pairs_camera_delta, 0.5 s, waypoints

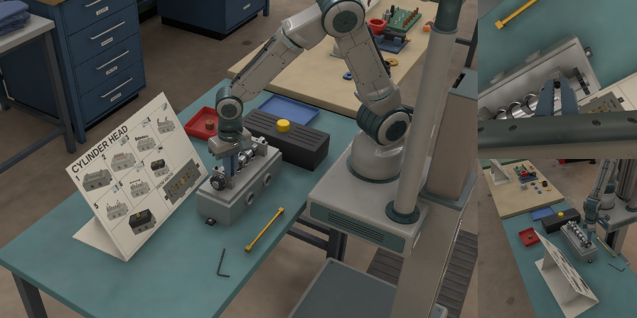R -23 32 1566, 0 79 62, -84 33 -42, 9. Camera 1144, 0 -79 -61

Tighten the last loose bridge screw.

position x=+0 y=+0 z=-1 rotation rx=+0.0 ry=+40.0 rz=+31.5 grip=-9
